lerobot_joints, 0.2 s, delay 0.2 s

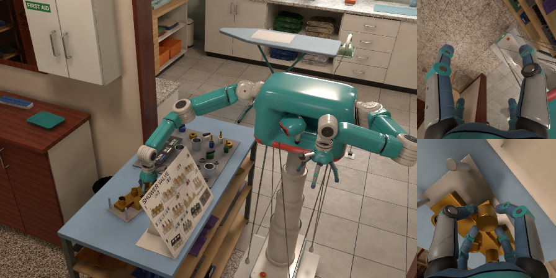R joints 28 65 -39 61 77 -71 -4, 424 -601 59, 1 0 -100, 100 -2 1, 45, tips 0 -29 123, 29 0 123, 0 29 123, -29 0 123. L joints 87 49 -59 109 -79 102 -10, 396 140 391, 0 0 -100, 0 -100 0, 126, tips 0 73 123, 73 0 123, 0 -73 123, -73 0 123. Torso joints 562. Base. Camera 1682 233 1348, -77 -33 -55, -41 91 2
{"right_j1.pos": 28.2, "right_j2.pos": 65.4, "right_j3.pos": -39.2, "right_j4.pos": 61.0, "right_j5.pos": 76.9, "right_j6.pos": -71.1, "right_j7.pos": -4.4, "right_grip.pos": 35, "right_thumb_x.pos": 0.0, "right_thumb_y.pos": -29.1, "right_thumb_z.pos": 123.5, "right_index_x.pos": 29.0, "right_index_y.pos": 0.0, "right_index_z.pos": 123.1, "right_middle_x.pos": 0.0, "right_middle_y.pos": 28.9, "right_middle_z.pos": 123.3, "right_ring_x.pos": -28.6, "right_ring_y.pos": 0.0, "right_ring_z.pos": 122.8, "left_j1.pos": 87.3, "left_j2.pos": 48.7, "left_j3.pos": -59.0, "left_j4.pos": 109.4, "left_j5.pos": -78.7, "left_j6.pos": 101.8, "left_j7.pos": -9.7, "left_grip.pos": 100, "left_thumb_x.pos": 0.0, "left_thumb_y.pos": 72.7, "left_thumb_z.pos": 123.1, "left_index_x.pos": 72.8, "left_index_y.pos": 0.0, "left_index_z.pos": 123.1, "left_middle_x.pos": 0.0, "left_middle_y.pos": -72.8, "left_middle_z.pos": 123.1, "left_ring_x.pos": -72.8, "left_ring_y.pos": 0.0, "left_ring_z.pos": 123.1, "t1.pos": 562.4, "forward.pos": 0.0, "left.pos": 0.0, "turn_left.pos": 0.0}

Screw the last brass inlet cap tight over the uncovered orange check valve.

{"right_j1.pos": 29.2, "right_j2.pos": 65.7, "right_j3.pos": -41.2, "right_j4.pos": 60.7, "right_j5.pos": 77.9, "right_j6.pos": -70.5, "right_j7.pos": -55.6, "right_grip.pos": 35, "right_thumb_x.pos": 0.0, "right_thumb_y.pos": -29.2, "right_thumb_z.pos": 123.5, "right_index_x.pos": 28.5, "right_index_y.pos": 0.0, "right_index_z.pos": 123.0, "right_middle_x.pos": 0.0, "right_middle_y.pos": 29.0, "right_middle_z.pos": 123.2, "right_ring_x.pos": -28.7, "right_ring_y.pos": 0.0, "right_ring_z.pos": 122.7, "left_j1.pos": 87.3, "left_j2.pos": 48.7, "left_j3.pos": -59.0, "left_j4.pos": 109.3, "left_j5.pos": -78.7, "left_j6.pos": 101.8, "left_j7.pos": -9.7, "left_grip.pos": 100, "left_thumb_x.pos": 0.0, "left_thumb_y.pos": 72.7, "left_thumb_z.pos": 123.1, "left_index_x.pos": 72.8, "left_index_y.pos": 0.0, "left_index_z.pos": 123.1, "left_middle_x.pos": 0.0, "left_middle_y.pos": -72.8, "left_middle_z.pos": 123.1, "left_ring_x.pos": -72.8, "left_ring_y.pos": 0.0, "left_ring_z.pos": 123.1, "t1.pos": 562.4, "forward.pos": 0.2, "left.pos": 0.0, "turn_left.pos": 0.0}
